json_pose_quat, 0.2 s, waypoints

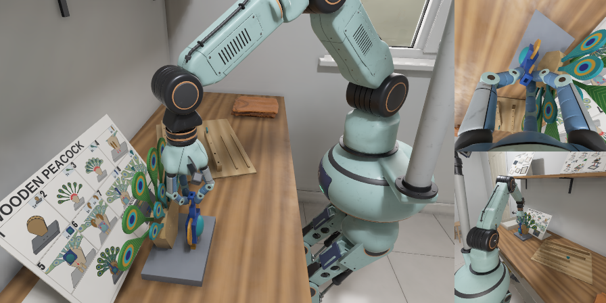R 446 333 175, -2 -1 -100, 100 -2 -2, 8, tips 0 -19 146, 7 5 144, -6 5 144. Base. Camera 312 805 595, 9 -85 -52, -99 -11 2
{"arm": {"position": [0.446, 0.333, 0.175], "rotation": [0.005, -0.713, -0.701, 0.012], "gripper": 0.008, "thumb": [0.000, -0.019, 0.146], "index": [0.007, 0.005, 0.144], "middle": [-0.006, 0.005, 0.144]}, "base": [0.000, 0.000, 0.000]}

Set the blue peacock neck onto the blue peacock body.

{"arm": {"gripper": 0.006, "index": [0.008, 0.005, 0.144], "middle": [-0.007, 0.005, 0.144]}}
